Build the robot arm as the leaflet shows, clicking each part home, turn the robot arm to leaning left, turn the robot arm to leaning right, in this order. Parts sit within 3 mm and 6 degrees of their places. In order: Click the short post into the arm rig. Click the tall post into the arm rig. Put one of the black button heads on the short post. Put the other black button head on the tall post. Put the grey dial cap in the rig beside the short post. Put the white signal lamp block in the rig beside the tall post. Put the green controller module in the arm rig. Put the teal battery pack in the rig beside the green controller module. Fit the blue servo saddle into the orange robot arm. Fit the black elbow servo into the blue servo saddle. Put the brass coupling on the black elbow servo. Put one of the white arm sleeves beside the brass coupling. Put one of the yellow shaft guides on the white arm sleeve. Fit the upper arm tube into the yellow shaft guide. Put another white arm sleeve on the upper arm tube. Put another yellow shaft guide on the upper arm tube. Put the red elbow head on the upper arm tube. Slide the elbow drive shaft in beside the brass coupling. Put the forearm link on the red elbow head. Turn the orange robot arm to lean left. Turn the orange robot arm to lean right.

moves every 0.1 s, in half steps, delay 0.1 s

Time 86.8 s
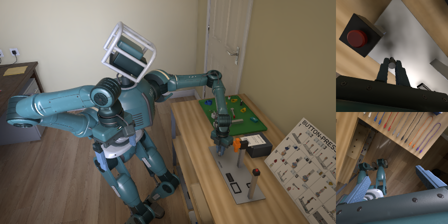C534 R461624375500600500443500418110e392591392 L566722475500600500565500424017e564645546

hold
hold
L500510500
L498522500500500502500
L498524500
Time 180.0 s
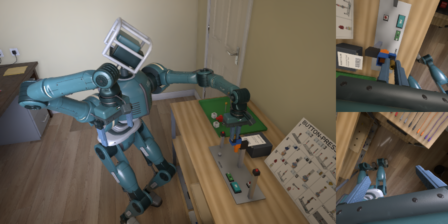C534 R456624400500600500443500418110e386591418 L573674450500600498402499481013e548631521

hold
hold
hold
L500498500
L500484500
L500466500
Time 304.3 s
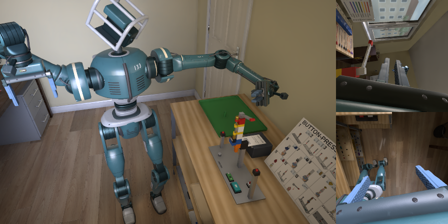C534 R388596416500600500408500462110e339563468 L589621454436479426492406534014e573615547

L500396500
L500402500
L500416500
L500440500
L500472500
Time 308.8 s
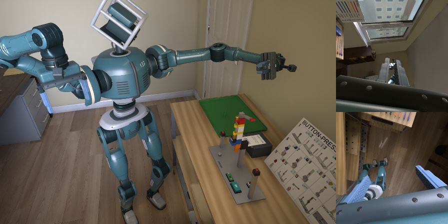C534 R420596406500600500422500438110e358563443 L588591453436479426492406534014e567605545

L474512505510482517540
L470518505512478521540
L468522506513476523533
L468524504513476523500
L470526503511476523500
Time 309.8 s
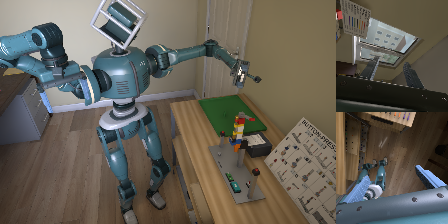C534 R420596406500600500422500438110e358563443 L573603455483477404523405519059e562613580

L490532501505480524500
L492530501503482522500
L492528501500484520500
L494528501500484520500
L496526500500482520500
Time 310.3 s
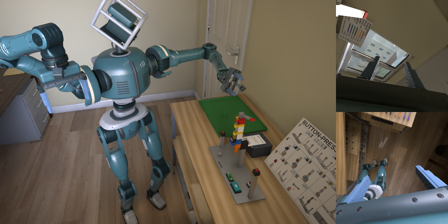C534 R420596406500600500422500438110e358563443 L570612455505478403540411522059e561618583

L496530500501480522500
L498538500499476524500
L500540500497474527500
L500542500497476527500
L500540500495476527500
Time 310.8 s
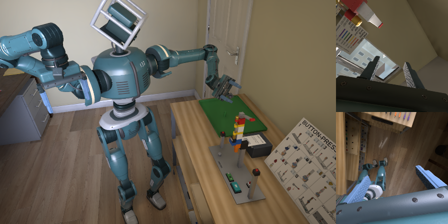C534 R420596406500600500422500438110e358563443 L570622455530481407553422533059e563620579

L500540500493476527500
L500540500493476525500
L500540500491476525500
L500540500489474525500
L500538500489474525500
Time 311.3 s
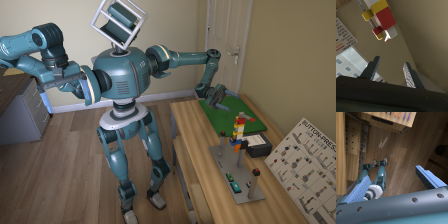C534 R420596406500600500422500438110e358563443 L570633456555485418561439552059e566625567

L500538500487476524500
L500540500485476524500
L500540500485476524500
L498540500484476522500
L498540500484476522500
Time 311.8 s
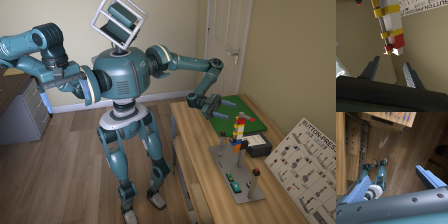C534 R420596406500600500422500438110e358563444 L569643456573489433558459570059e566633555

L500538500482476520500
L500538502480476518500e481552458
L498540502480474518500e474564463
L500540500480476518500e468564467
L500538500480476516500e466560472
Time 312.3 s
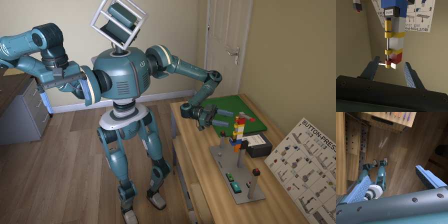C534 R420596406500600500422500438110e358563444 L569654456588495453545483588059e562646543

L498534502484480514500e467554476
L498526500487484510500e474540483
L500516500491490505500e483524490
L500506500
hold
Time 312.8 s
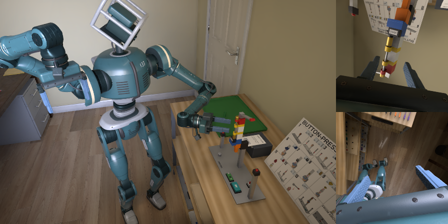C534 R420596406500600500422500438110e358563444 L569662456595499470530501595059e554659537

L500500500500500500500
hold
L510500497
L527500491e495508509
L543500487e491516513
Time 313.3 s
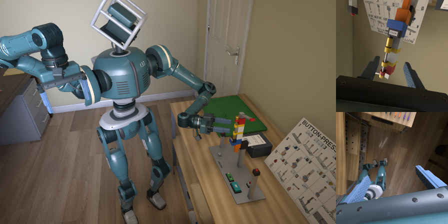C534 R420596406500600500422500438110e358563443 L572662455595499470530501595059e554660538

L550500484502500502500e491516511
L549500484
L539502487
L525500493
L512500497
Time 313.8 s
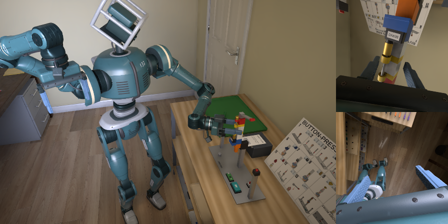C534 R420596406500600500422500438110e358563443 L583662452595500470530501595059e553661539

hold
hold
L498500500500500500486
hold
hold
hold
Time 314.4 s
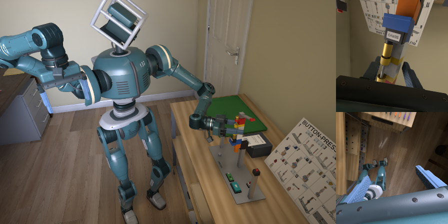C534 R420596406500600500422500438110e358563443 L583662452595500470530501595048e553661539

L500500500
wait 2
L499500506494500499500
L498500514485500496500
L497500523477500495500
L495500529471500495500
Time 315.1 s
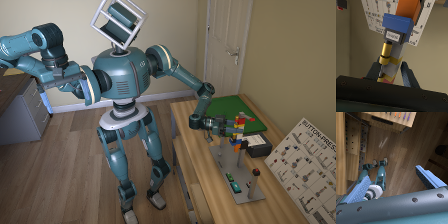C534 R420596406500600500422500438110e358563443 L582662453595496470530507595045e553662542

L496502531467500496500
L496504531467500494500
L498508530467500494500
L498510530467500494500
L497512529467500494500
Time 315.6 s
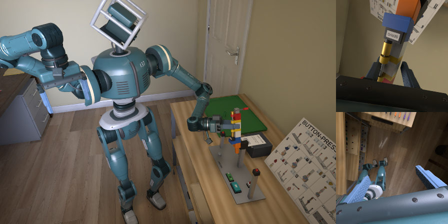C534 R420596406500600500422500438110e358563443 L581663460595484472532531590045e551665547

L497512527467500494500
L497514527467500496500e493510507
L497516527467500496500e492510503
L497518525469498494500
L496518521469500496500
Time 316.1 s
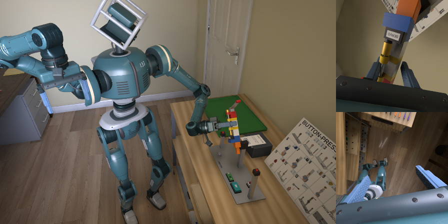C534 R420596406500600500422500438110e358563444 L580666468593471480534556576045e549668550

L498514516475500497500
L499510510484500498500e484514502
L500504504496500498500e486512504
L500498498504500500500e493508505
L500496496504500502500
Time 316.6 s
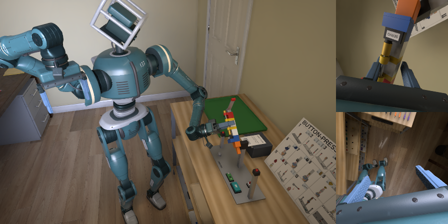C534 R420596406500600500422500438110e358563443 L579669472592464486536567564045e545672550

hold
L500500500
hold
L500500500502500500500
L502494496508500501500
L501490490514500502500
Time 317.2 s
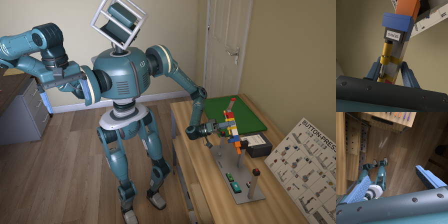C534 R420596406500600500422500438110e358563443 L580668471593466484535565567045e545672551

L502486482525500503500
L503480475533500504500
L504478469535500506500
L504480467537502506500
L504484467537502506500
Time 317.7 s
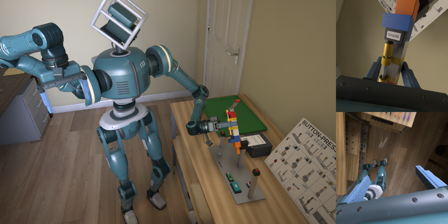C534 R420596406500600500422500438110e358563444 L581665466594475477532547582045e547670550

L504486467537500506500e516482482
L506488465539500506500
L506492463539502506500
L504494465537502508500
L504498465537500508500
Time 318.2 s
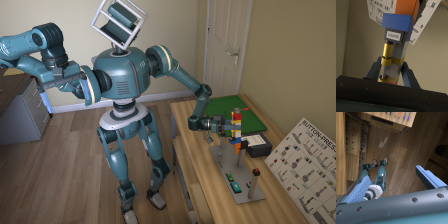C534 R420596406500600500422500438110e358563444 L582662456595493470530515594045e551665544

L504500465537500506500
L504502465537500506500
L504506465539502506500
L504508465539502506500
L504510467537500508500e484506464
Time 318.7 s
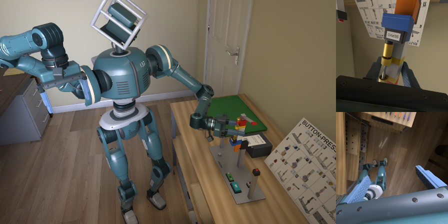C534 R420596406500600500422500438110e358563444 L584662448595507470531486594045e551663537

L504512467537500508500e472520463
L504516469537500506500e467522462
L505518471537500506500e467520460
L503520471539500508500e465518458
L503522473537500508500e465514458
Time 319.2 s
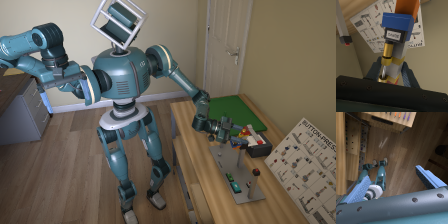C534 R420596406500600500422500438110e358563443 L585666440594523476532456584045e545666527

L503524475535500506500e475502461
L502524480535500506500e479498462
L502522484529500505500e478500468
L501518488521500504500e483500478
L499510494510500503500
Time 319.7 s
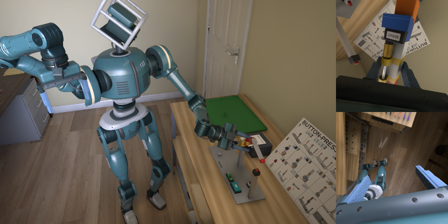C534 R420596406500600500422500438110e358563444 L586672434593535485535434566045e537667515

hold
L500500500500500500500
hold
L500500500500500500522
L500498502496500498500
L496494504492500499500
L483490508
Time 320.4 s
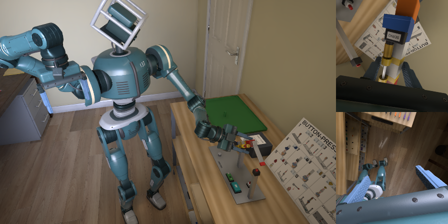C534 R420596406500600500422500438110e358563444 L586672434593535485535434566060e537668516

L467486508
L445478508
L431472512
L425472513e467520492
L425472515e460520489
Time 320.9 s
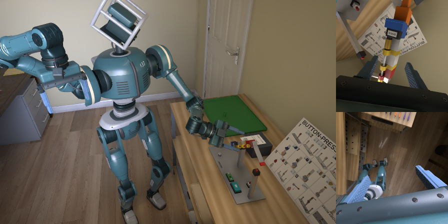C534 R420596406500600500422500438110e358563444 L575667436592535484536435567067e535670516

L435476512e468514488
L451482508e473510489
L472490505e481508492
hold
hold
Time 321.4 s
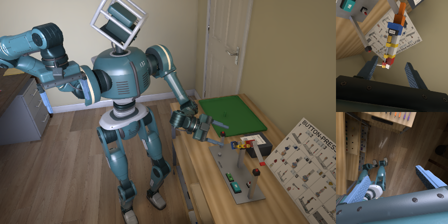C534 R420596406500600500422500438110e358563443 L559662439592535484536435567067e526674513

hold
hold
hold
hold
hold
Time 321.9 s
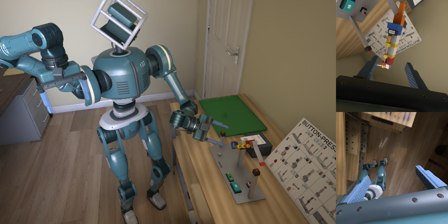C534 R420596406500600500422500438110e358563444 L559662439593535485536435567067e526674513

hold
hold
hold
hold
hold
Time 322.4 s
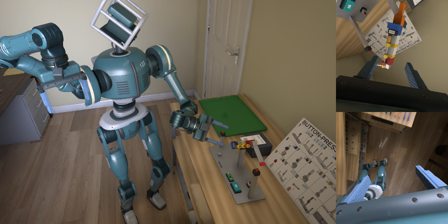C534 R420596406500600500422500438110e358563444 L560662439593535485536435567067e526674513

done
